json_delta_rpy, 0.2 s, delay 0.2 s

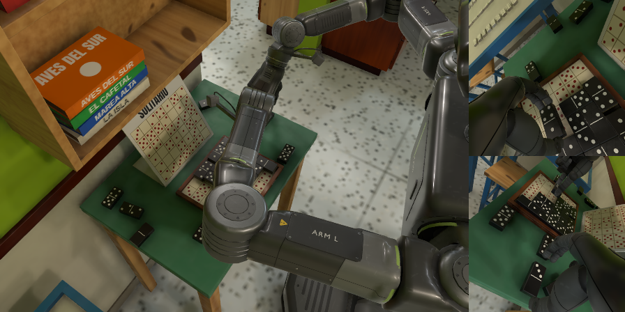R 459 -238 42, 0 0 -100, 25 97 0, 64, tips 15 7 124, 24 86 125, 7 87 125, -10 40 66, -21 40 59. L 472 11 54, -5 -18 -98, -23 -96 18, 51, tips 16 -13 124, 24 -79 125, 6 -79 125, -10 -43 56, -22 -42 51. Base. Camera 301 473 877, 19 -53 -83, -94 -34 0

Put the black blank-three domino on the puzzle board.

{"right": {"position": {"x": 0.4, "y": 0.2, "z": -0.4}}, "left": {"position": {"x": 0.1, "y": 0.5, "z": 0.1}, "grip": 0.38}}
